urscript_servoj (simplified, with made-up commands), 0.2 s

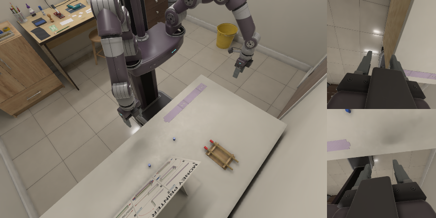R joints 40 15 22 109 0 33 -43, 325 -409 168, 0 0 -100, 7 -100 0, 64. L joints 10 42 19 80 2 39 -12, 515 265 98, 0 -2 -100, 0 -100 2, 54. Torso joints 699. Base. Camera 739 -571 863, -42 36 -83, 72 70 -6
right: servoj([0.6940, 0.2649, 0.3898, 1.9069, -0.0041, 0.5803, -0.7577])
right: rq_move(81)
left: servoj([0.1769, 0.7271, 0.3264, 1.4006, 0.0319, 0.6865, -0.2011])
left: rq_move(109)
set_torso([0.699])
set_base([0.000, 0.000, 0.0000])

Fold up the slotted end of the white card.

right: servoj([0.5629, 0.2207, 0.4387, 1.9904, -0.0060, 0.4948, -0.7765])
left: servoj([0.1980, 0.6915, 0.3530, 1.4486, 0.1219, 0.6502, -0.2838])
left: rq_move(204)
set_base([0.000, 0.000, -0.0003])
